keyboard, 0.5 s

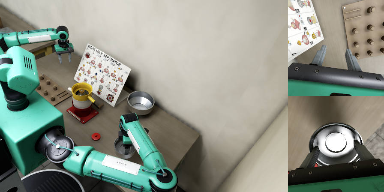R 55 1049 726, 0 100 -1, 14 -1 -99, 89. L -400 957 1308, 0 100 1, -87 0 -49, 50. Base. Camera 1171, 10 67 73, 99 -15 0

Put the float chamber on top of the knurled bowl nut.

R> a63 r73 w105 z4
